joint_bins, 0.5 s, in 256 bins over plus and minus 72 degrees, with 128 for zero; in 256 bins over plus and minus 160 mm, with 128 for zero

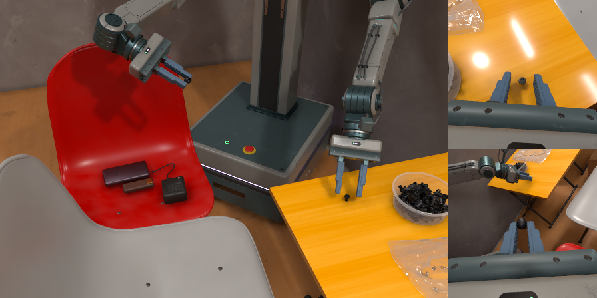R joints 16 -9 71 53 -96 111, 530 26 207, -16 87 -46, 92 -4 -40, 15. L joints -6 19 73 6 -27 21, 513 457 29, 65 19 -74, 27 -96 0, 36. Torso joints 722. Camera 1276 559 716, -68 -39 -62, -49 87 0

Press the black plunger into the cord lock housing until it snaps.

128 128 128 128 128 128 0 128 128 127 128 128 128 83 128
